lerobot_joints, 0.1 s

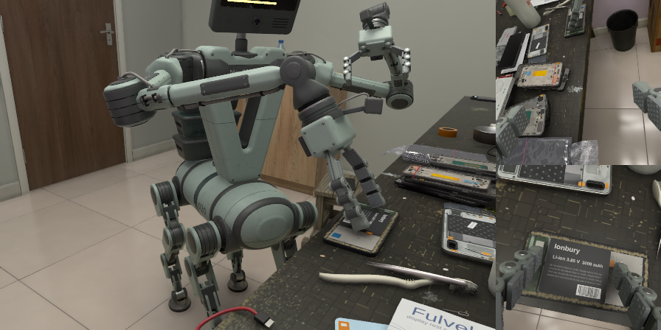R joints 83 37 -71 81 -106 70 14, 748 -137 28, 49 26 -83, 47 -88 0, 84. L joints 63 58 -20 134 -92 89 13, 472 150 193, 59 -50 -63, -74 -64 -18, 116. Torso joints 239. Camera 1132 -583 285, -82 48 -32, 49 87 3
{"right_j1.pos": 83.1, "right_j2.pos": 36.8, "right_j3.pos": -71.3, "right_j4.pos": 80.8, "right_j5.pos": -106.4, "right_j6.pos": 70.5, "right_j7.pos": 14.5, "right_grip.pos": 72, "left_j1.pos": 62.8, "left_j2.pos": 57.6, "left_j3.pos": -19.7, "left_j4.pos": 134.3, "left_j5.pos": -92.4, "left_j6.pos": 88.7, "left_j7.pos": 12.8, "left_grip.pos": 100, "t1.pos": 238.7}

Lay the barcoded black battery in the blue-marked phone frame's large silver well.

{"right_j1.pos": 83.1, "right_j2.pos": 36.8, "right_j3.pos": -71.2, "right_j4.pos": 80.8, "right_j5.pos": -106.4, "right_j6.pos": 70.5, "right_j7.pos": 14.5, "right_grip.pos": 78, "left_j1.pos": 62.8, "left_j2.pos": 57.6, "left_j3.pos": -19.6, "left_j4.pos": 134.3, "left_j5.pos": -92.3, "left_j6.pos": 88.7, "left_j7.pos": 12.8, "left_grip.pos": 100, "t1.pos": 238.7}
